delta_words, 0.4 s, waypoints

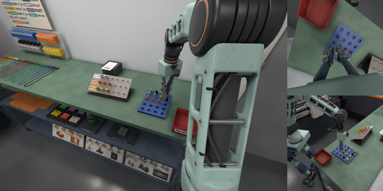R 120 451 544, 0 100 1, -91 0 -42, 13. Base. Camera 562, 0 66 75, 100 0 0

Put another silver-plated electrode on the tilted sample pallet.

R left 82 up 47 away 26 tipaway 7 ccw 3 tipright 3 close 12 B500500500
